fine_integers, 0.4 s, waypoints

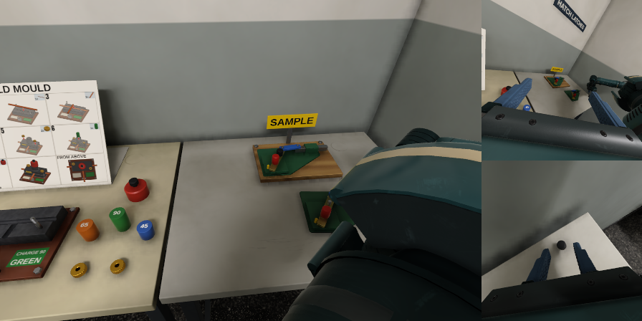R 12 -648 918, -49 -32 -81, -53 85 -1, 45. L 396 58 1182, 13 -99 -7, -96 -15 24, 110. Base. Camera 90 -59 1365, 55 -54 -64, -70 -72 0
1202,-64764,91762,6983,-24414,2387,4471,39591,5813,118168,14572,-9926,10991,11000,0,0,0

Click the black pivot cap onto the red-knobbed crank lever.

-596,-66188,87933,7007,-24399,2394,4471,39595,5806,118161,14573,-9925,10988,11000,-9,1,1
